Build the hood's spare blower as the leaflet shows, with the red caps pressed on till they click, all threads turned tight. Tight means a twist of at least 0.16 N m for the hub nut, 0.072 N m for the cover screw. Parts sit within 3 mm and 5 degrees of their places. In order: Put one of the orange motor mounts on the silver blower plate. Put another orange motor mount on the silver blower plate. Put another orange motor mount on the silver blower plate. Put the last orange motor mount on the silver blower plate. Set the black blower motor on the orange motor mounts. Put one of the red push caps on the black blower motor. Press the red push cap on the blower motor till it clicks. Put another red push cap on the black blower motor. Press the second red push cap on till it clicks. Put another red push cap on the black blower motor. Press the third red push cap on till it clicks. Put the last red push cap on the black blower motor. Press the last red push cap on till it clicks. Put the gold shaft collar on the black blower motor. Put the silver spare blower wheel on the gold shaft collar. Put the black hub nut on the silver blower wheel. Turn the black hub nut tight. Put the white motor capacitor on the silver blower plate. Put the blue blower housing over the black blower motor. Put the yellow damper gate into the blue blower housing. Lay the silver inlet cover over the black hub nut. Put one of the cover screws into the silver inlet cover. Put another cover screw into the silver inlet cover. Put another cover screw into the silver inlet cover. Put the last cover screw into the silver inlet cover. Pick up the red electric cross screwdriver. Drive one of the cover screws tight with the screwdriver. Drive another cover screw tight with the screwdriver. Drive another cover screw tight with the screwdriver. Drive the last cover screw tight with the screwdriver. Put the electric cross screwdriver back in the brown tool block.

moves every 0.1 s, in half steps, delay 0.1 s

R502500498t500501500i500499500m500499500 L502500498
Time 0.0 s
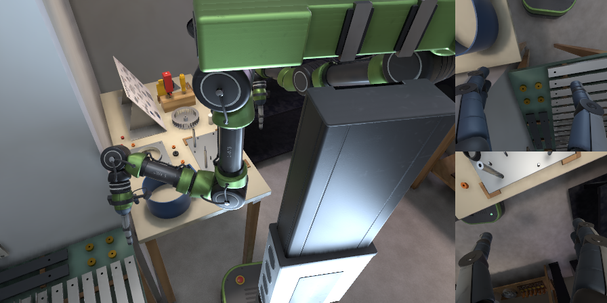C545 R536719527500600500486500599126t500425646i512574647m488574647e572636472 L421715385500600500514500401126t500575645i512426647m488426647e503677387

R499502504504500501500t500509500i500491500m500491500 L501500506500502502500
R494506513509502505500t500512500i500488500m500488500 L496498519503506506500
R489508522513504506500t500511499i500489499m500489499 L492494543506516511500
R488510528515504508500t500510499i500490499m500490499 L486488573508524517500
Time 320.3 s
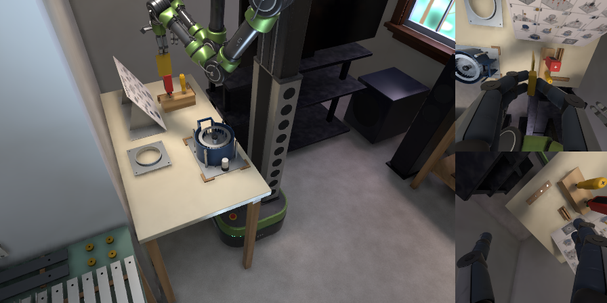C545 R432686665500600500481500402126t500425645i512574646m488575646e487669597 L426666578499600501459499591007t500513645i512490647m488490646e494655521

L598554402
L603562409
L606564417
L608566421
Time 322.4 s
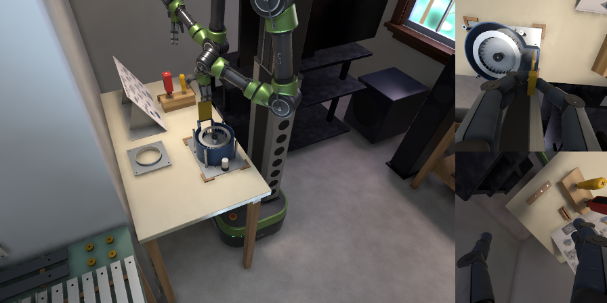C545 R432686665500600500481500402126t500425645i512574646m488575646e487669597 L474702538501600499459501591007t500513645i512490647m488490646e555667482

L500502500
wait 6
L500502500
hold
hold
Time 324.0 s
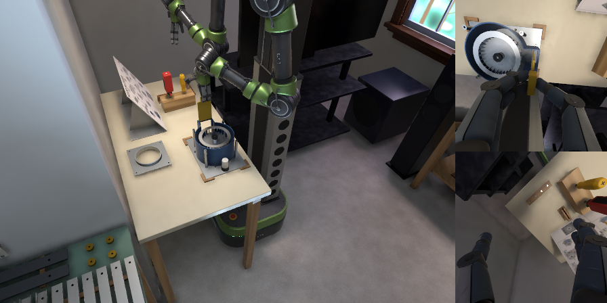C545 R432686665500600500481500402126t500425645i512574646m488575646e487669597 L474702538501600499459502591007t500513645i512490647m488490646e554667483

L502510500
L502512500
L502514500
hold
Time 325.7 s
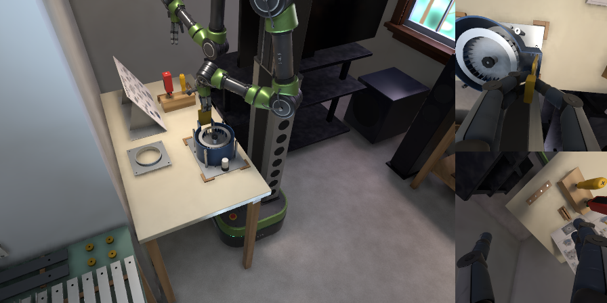C545 R432686665500600500481500402126t500425645i512574646m488575646e487669597 L474718538502600498459502591000t500509643i512493645m488493645e556667482

L502556500
L502554500
L502550500
L502544498
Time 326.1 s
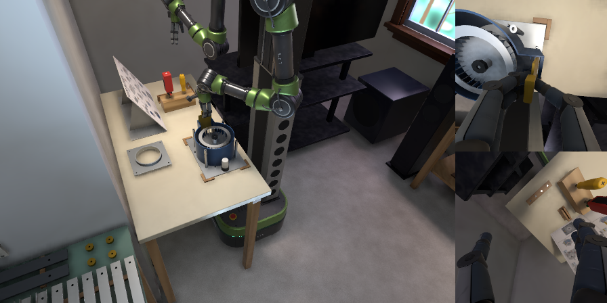C545 R432686665500600500481500402126t500425645i512574646m488575646e487669597 L474727539501600498459502591000t500509643i512493645m488493645e556667482

L504530497
hold
hold
L503506496
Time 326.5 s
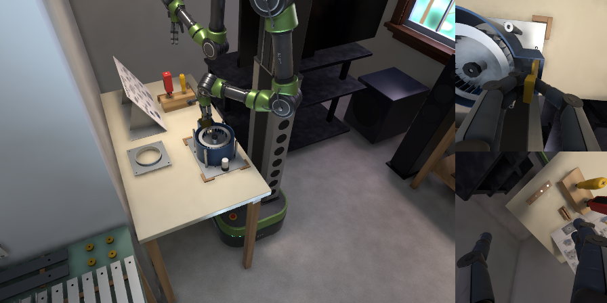C545 R432686666500600500481500402126t500425645i512574646m488575646e487669597 L474731539501600499459501591000t500509643i512493645m488493645e556667482

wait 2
Lt500492497i500507497m500507497
Lt500497499i500502499m500502499
Lt500501500i500499500m500499500
Lt500502500i500498500m500498500
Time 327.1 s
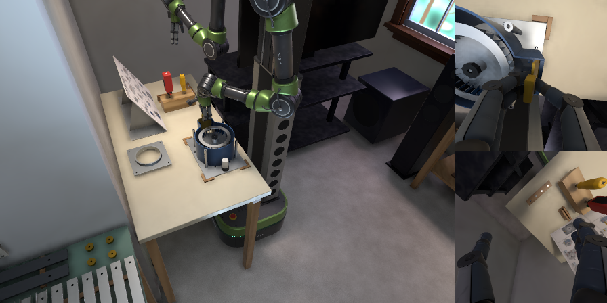C545 R432686666500600500481500402126t500425645i512574646m488575646e487669597 L474731539501600499459501591000t500509643i512493645m488493646e556667482

Lt500503500i500497500m500497500
Lt500504500i500496500m500496500
Lt500508501i500492500m500492500
Lt500508502i500493501m500492501
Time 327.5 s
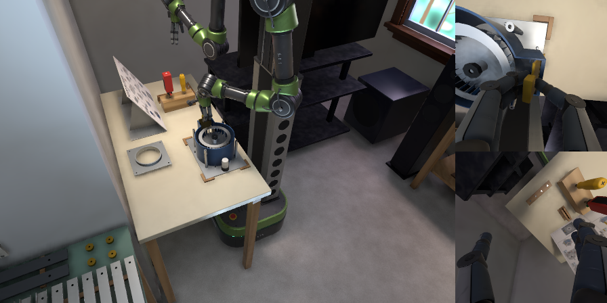C545 R432686665500600500481500402126t500425645i512574646m488575646e487669597 L474731538501600499459502591006t500513643i512489646m488490646e556667482

hold
Li500497501
Lt500499500
Lt500499500
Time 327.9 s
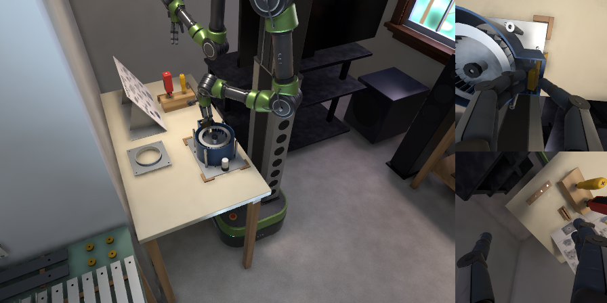C545 R432686665500600500481500402126t500425645i512574646m488575646e487669597 L474731538501600499459502591021t500521645i512483646m488482647e556667482

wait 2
L502504500506500501500
L504506497513500504500
L506510497524500511500
L507512495532500516500
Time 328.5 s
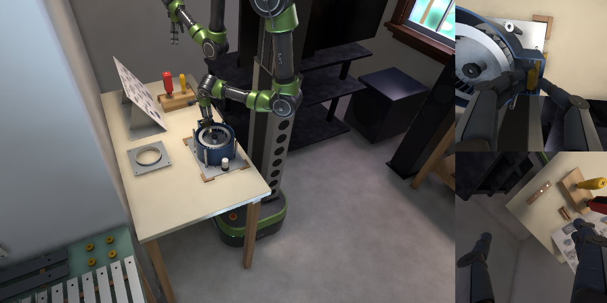C545 R432686665500600500481500402126t500425645i512574646m488575646e487669597 L474731538501600501459500591021t500520645i512482647m488482647e556666482

L509514493541500519500
L509514493543500518500
L507514493537498517500
L503510496528498514500
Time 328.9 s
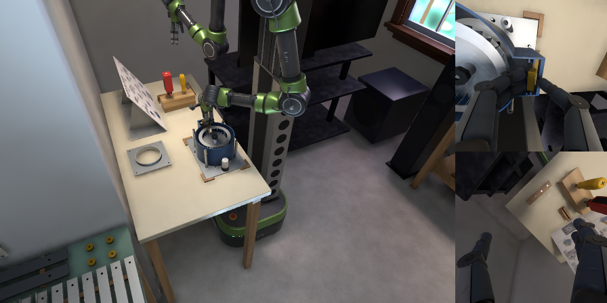C545 R432686665500600500481500402126t500425645i512574646m488575646e487669597 L475733538493598520460479589021t500520645i512482647m488482647e565664482

hold
hold
hold
hold
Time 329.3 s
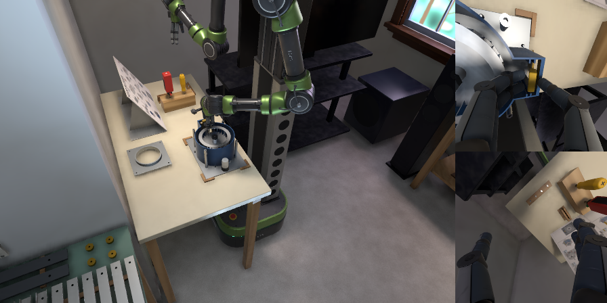C545 R432686665500600500481500402126t500425645i512574646m488575646e487669597 L475734538487594532461466586021t500520645i512482647m488482647e569663484

hold
Lt500496500i500504500m500504500
Li500505500m500505500
Lt500496500i500505500m500505500
Lt500496500i500505500m500505500
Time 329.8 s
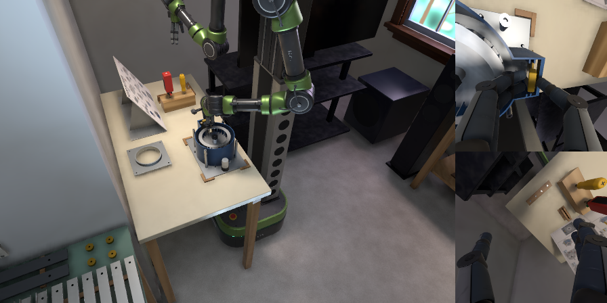C545 R432686665500600500481500402126t500425645i512574646m488575646e487669597 L475734538486594532461466586015t500517645i512485647m488485647e569663484

Lt500496500i500505500m500505500
Lt500498500i500506500m500505500
Lt500497499i500503499m500503499
Lt500490496i500507497m500507497
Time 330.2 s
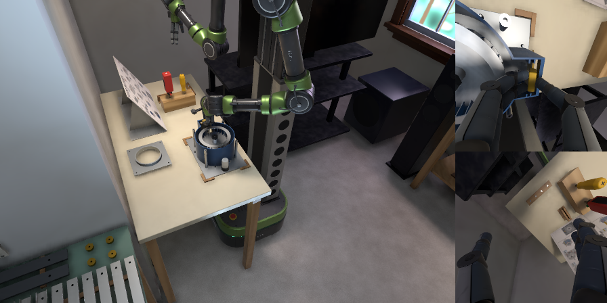C545 R432686665500600500481500402126t500425645i512574646m488575646e487669597 L475734538486594532461466586009t500515646i512489647m488489647e569663484

Lt500484492i500510494m500511494
Lt500484492i500511494
Lt500484493i500512495m500512495
Li500513495m500513495
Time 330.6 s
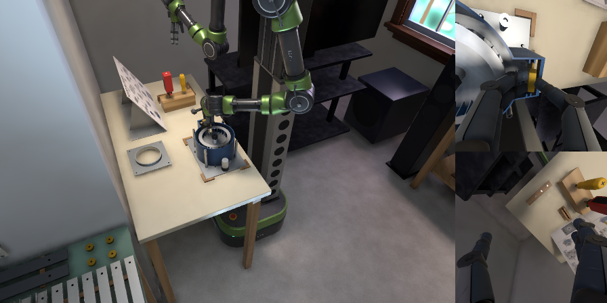C545 R432686665500600500481500402126t500425645i512574646m488575646e487669597 L475734538487594532461466586007t500513644i512489646m488489646e569663484

L502502500t500486494
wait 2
L502500500
L500498500498502498500
L500494500496502499500
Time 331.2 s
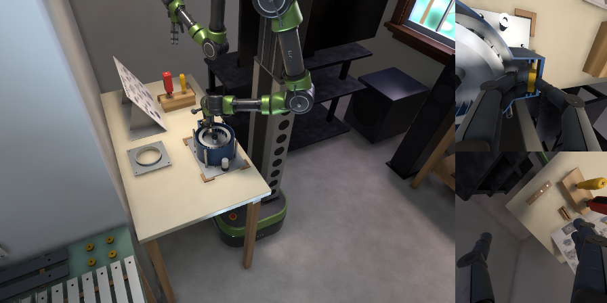C545 R432686665500600500481500402126t500425645i512574646m488575646e487669597 L475734538487594532461466586006t500513644i512489646m488489647e569663484

L498492500494502497500
L500488502494500497500
L500488502494500497500
L500488502494500497500
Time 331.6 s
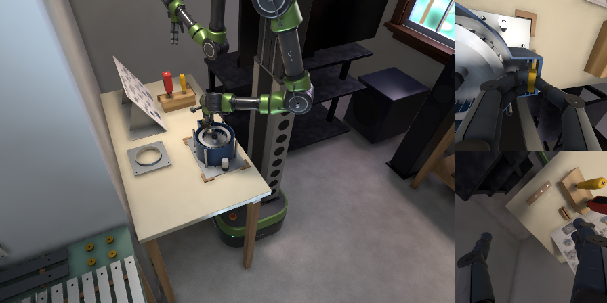C545 R432686665500600500481500402126t500425645i512574646m488575646e487669597 L475732538488595529461469587006t500513644i512489647m488489647e568663484

L500490500494500497500
L500488500494500497500
L502486498492500497500
L502480498492500497500
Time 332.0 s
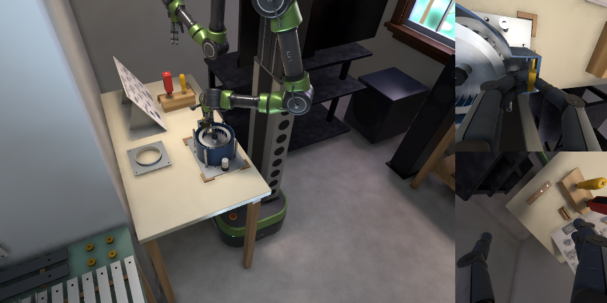C545 R432686665500600500481500402126t500425645i512574646m488575646e487669597 L474730538490596525461473588006t500513644i512489647m488489647e567663483

L502474498489500495500
L502468498487500494500
L502462498485500492500
L502456500483500492500
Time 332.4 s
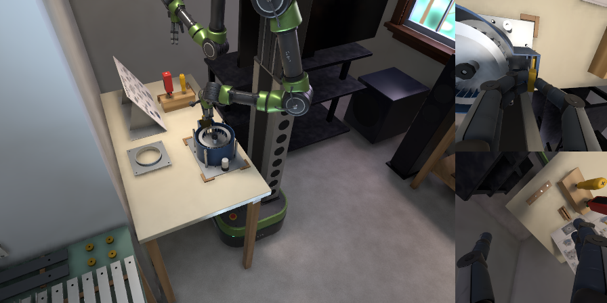C545 R432686665500600500481500402126t500425645i512574646m488575646e487669597 L475726538493598519460479589006t500513644i512489647m488489647e566664482

L500454502481500492500
L499452504481500492500
L499452506481500492500
L497452508481500491500
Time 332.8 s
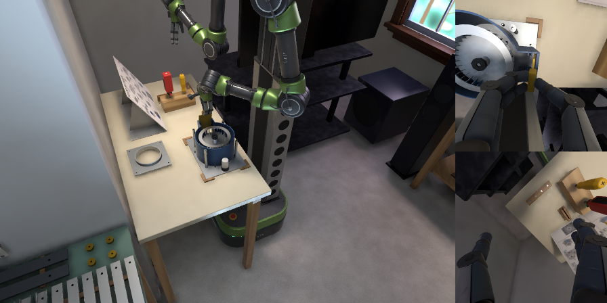C545 R432686665500600500481500402126t500425645i512574646m488575646e487669597 L475719538497600509460490591006t500513644i512489647m488489647e563665481

L495452511481500491500
L494454513483500492500
L494454515485500492500
L497454510489500495500
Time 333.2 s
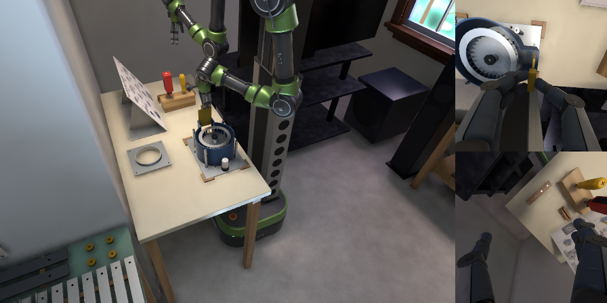C545 R432686665500600500481500402126t500425645i512574646m488575646e487669597 L474711539501600499460501592006t500513644i512489647m488489647e556667482

L501454506
L502458500
L502464500
L502472498
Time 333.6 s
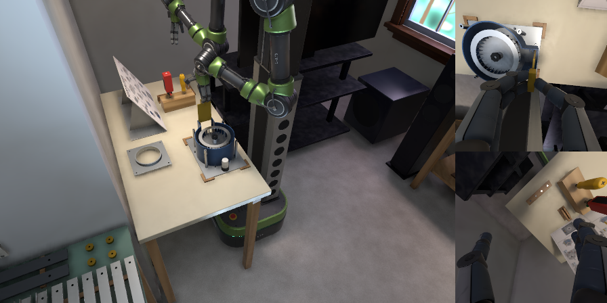C545 R432686665500600500481500402126t500425645i512574646m488575646e487669597 L473704541503600496460505591006t500513644i512489647m488489647e551668484

L502478498
L505488493
L505494491
L507500489
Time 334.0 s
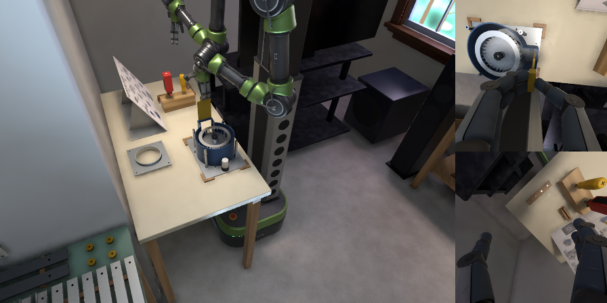C545 R432686665500600500481500402126t500425645i512574646m488575646e487669597 L473700540503600496460505591006t500513644i512489647m488489647e550668484

L507502489t500486495i500514494m500514494
L507506491
L505506493
hold
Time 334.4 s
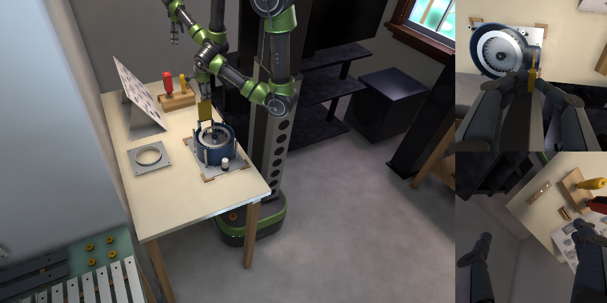C545 R432686665500600500481500402126t500425645i512574646m488575646e487669597 L474700539503600496460505591007t500513645i512489646m488489647e552668484

hold
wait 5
L504506497
L504508497502498500500
hold
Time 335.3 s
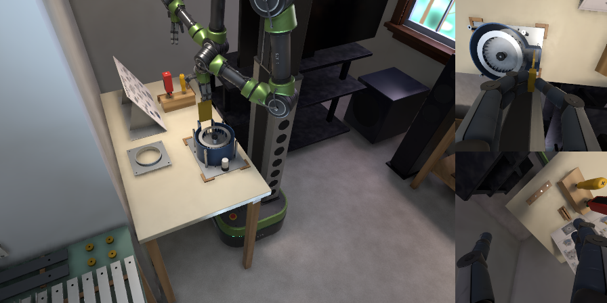C545 R432686665500600500481500402126t500425645i512574646m488575646e487669597 L474701538503600496460505591007t500513645i512489646m488489647e552668483

hold
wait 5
L500502500
L500502502500498500500
hold
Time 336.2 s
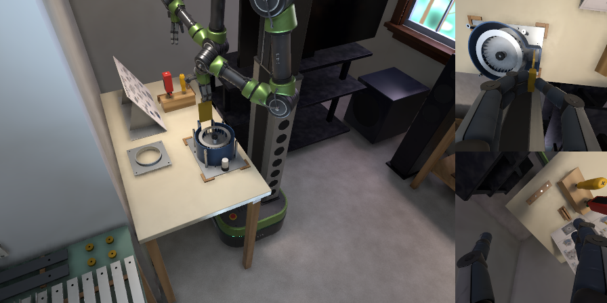C545 R432686665500600500481500402126t500425645i512574646m488575646e487669597 L474702538503600497459505591007t500513645i512489646m488489647e553667483

hold
hold
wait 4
L502506498
L502510498
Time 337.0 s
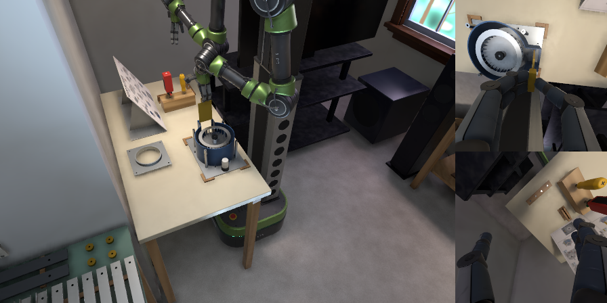C545 R432686665500600500481500402126t500425645i512574646m488575646e487669597 L474702538504600497458505591007t500513645i512489646m488489647e553667483

L502514498
L502512500
L502510500
hold
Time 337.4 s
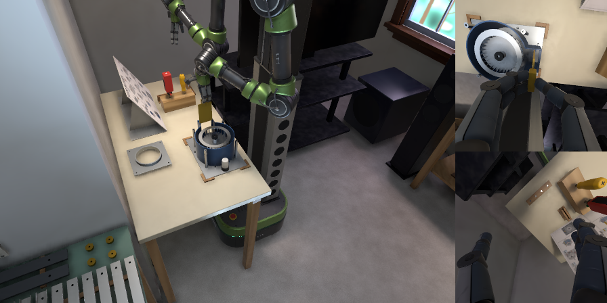C545 R432686665500600500481500402126t500425645i512574646m488575646e487669597 L474703538504600496458505591007t500513645i512489646m488489647e553667483

hold
hold
hold
L502512500
L502524500
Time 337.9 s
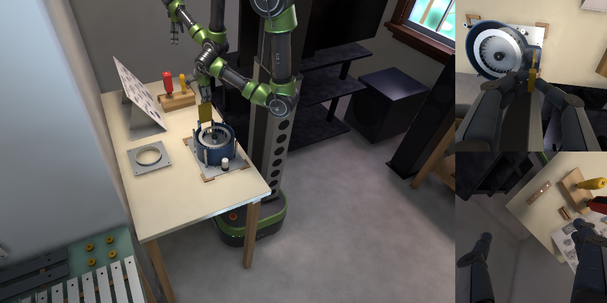C545 R432686665500600500481500402126t500425645i512574646m488575646e487669597 L474704538504600497458505591007t500513645i512489646m488489647e553667483

L504538499
L504548499
L502552500
L502554500
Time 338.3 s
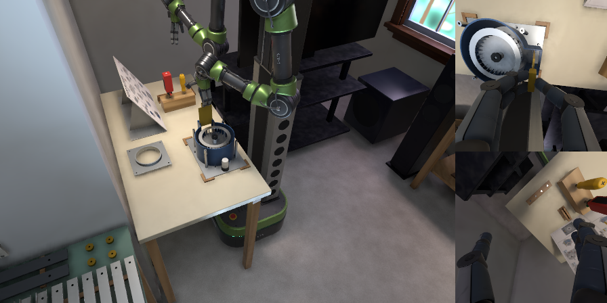C545 R432686665500600500481500402126t500425645i512574646m488575646e487669597 L474709538504600496458505591007t500513645i512489646m488489647e554667483

L502556498
L502556498
L502556498
L502556500
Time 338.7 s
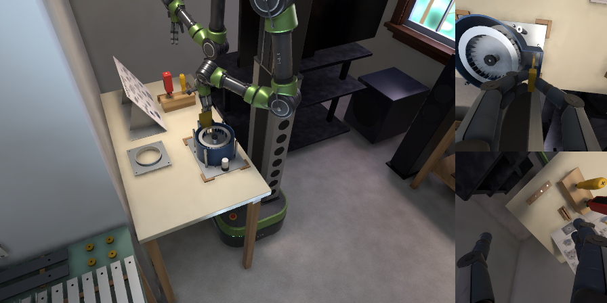C545 R432686665500600500481500402126t500425645i512574646m488575646e487669597 L474718538504600496458505591007t500513645i512489646m488489647e555667482

L502556500
L502554500
L502548500
L504542499
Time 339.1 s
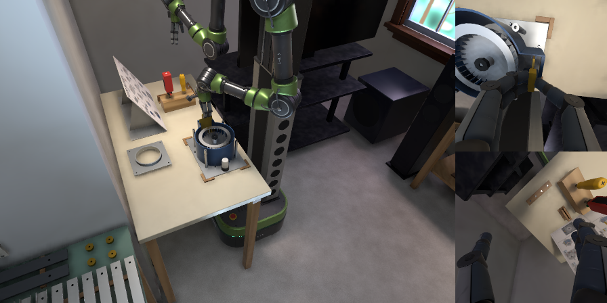C545 R432686665500600500481500402126t500425645i512574646m488575646e487669597 L474726538504600496458505591007t500513645i512489646m488489647e555667482

L502530500
L502516500
hold
hold
